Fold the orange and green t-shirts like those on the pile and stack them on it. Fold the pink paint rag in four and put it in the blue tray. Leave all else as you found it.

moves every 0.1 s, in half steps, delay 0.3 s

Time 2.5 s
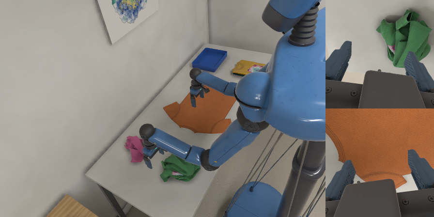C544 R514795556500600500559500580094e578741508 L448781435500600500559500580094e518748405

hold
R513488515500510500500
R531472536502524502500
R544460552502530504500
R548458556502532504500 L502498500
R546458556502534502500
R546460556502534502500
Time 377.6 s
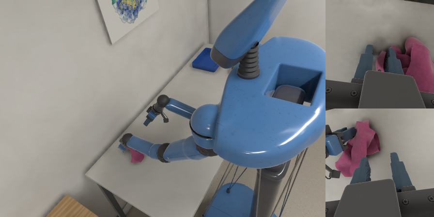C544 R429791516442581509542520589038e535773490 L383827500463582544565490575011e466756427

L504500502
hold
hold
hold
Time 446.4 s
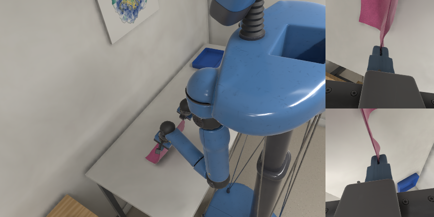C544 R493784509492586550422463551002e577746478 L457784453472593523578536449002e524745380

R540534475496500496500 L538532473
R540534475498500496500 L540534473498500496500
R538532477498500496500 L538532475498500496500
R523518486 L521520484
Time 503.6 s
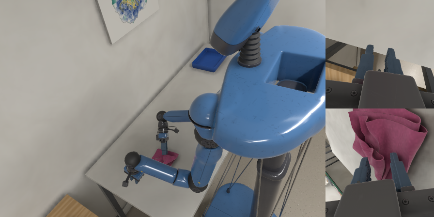C544 R453823472496571429504571570037e529756492 L416799418480597513581523447023e501769392

R502500480
R502500480
hold
hold
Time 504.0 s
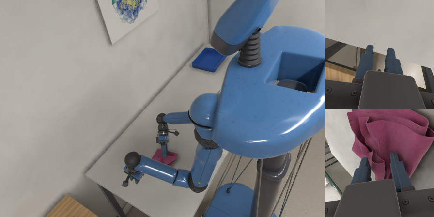C544 R453824469496571429504571571037e529757491 L416799418480597513581523447023e501769392

hold
R500502502500500502490
R500506506500500502490
R499508508500500500490
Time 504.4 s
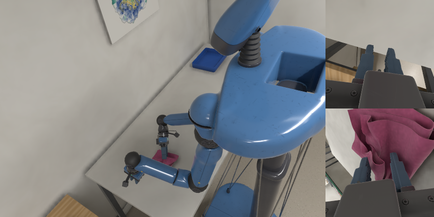C544 R453824467496571429504571571037e529757490 L416799418480597513581523447023e501769392

R499508508500500498490
R499506508500500500490
R502504506500500500490
R502502504500500500492
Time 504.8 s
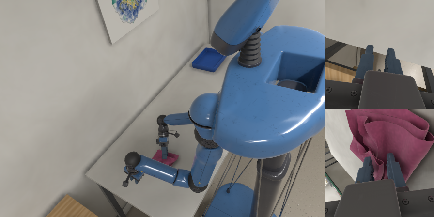C544 R453825468496571429504571570019e528756491 L416799418480597513581524447023e501769392

hold
R500500500500500500495
hold
hold
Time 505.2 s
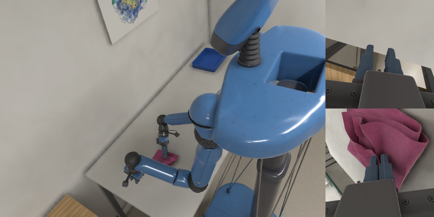C544 R453826469496570429504571570006e528756491 L416799418480597513581523447023e501769392

hold
hold
R504488494504498500500
R505476490508496501500
R507472490508496501500
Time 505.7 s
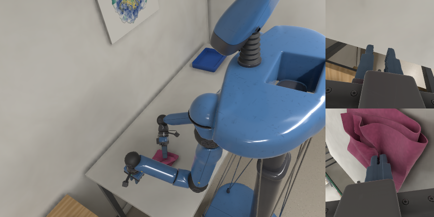C544 R453826469496570429504571570003e528756491 L416799418480597513581523447023e501769392

R507472490508496499500
R507474488508496499500
R505476486510496501500
R505480482514496501500
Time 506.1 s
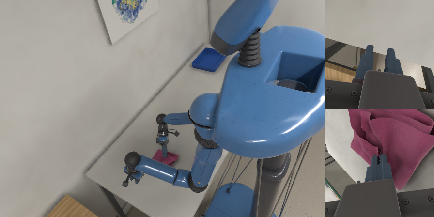C544 R454821467498574433502567574003e532759489 L416799418480597513581523447023e501769392

R508484481516494499500
R508484481516494499500
R508484479518494501500
R508484479518494501500
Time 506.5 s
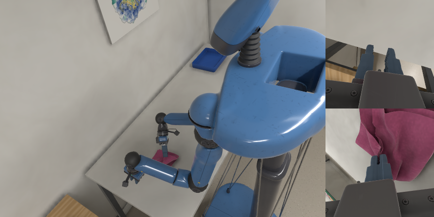C544 R456816464500580440500560580003e534760485 L416799418480597513581523447023e501769392

R508488479516494501500
R506494478518494501500
R504500476520494502500
R504502474520494502500
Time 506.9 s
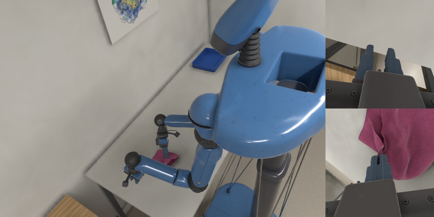C544 R457813459502588452496548587003e536761481 L416799418480597513581523447023e501769392

R504504472520494502500
R504502474520494502500
R504500476518494501500
R503500486512498501500
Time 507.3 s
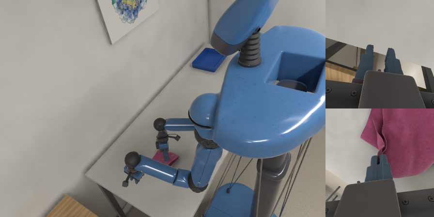C544 R458813454503594465491535593003e536762476 L416799418480597513581523447023e501769392

R500500496504500500500
hold
hold
R500500500498500500500 L504504504502488494511
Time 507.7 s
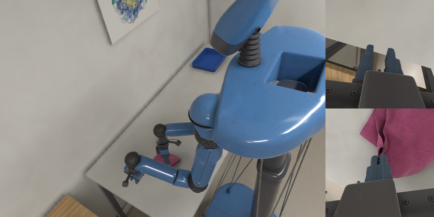C544 R459813450503597476488524596003e536762474 L416799418480597513581524447023e501769392

R500500500496500500500 L509506511505474488500
R500500500496500500500 L511508513505470486500
R500500500496502500500 L511508513505472486500
R502500500496502500500 L511508513505472486500
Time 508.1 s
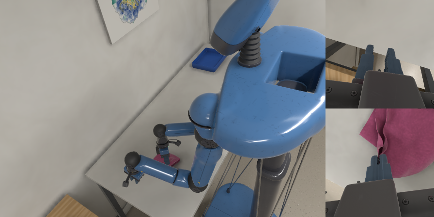C544 R459813450503597475488525596003e536761474 L417799418482598513585522453023e500769392

R502498500496500500500 L509508513505470484500
R500498500496500500500 L509508513505470484500
R500500500496502500500 L511506513505472486500
R500500500496502500500 L511508513505472486500
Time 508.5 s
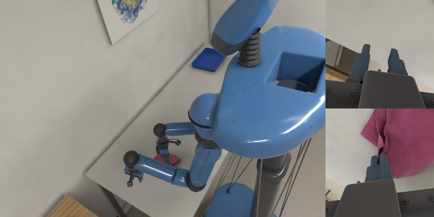C544 R459814450503596472489529595003e537762475 L419801421490599513596513474034e498768393

R500500500496500500500 L511508513505472486500
R500500500496500500500 L511508513503472486500
R500498500496502500500 L511506515505472484500
R500498500496502500500 L509506515505472484500
